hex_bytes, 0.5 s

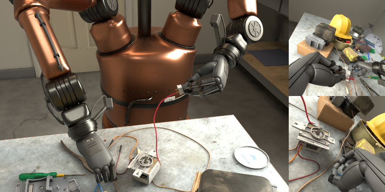R -82 506 483, 12 99 7, 51 0 -86, 0, tips 15 32 91, 16 43 92, 6 37 53, -8 37 47. L 98 338 601, -91 40 -11, -23 -24 94, 0, tips 13 -33 104, 20 -42 106, 6 -42 105, -8 -36 48. Camera 519, 0 51 86, 100 0 0

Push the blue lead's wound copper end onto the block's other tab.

7F67FD852800800800FE6800800800800800800800800800800800800800800800800800800FFF800800800800800800800800800800800800
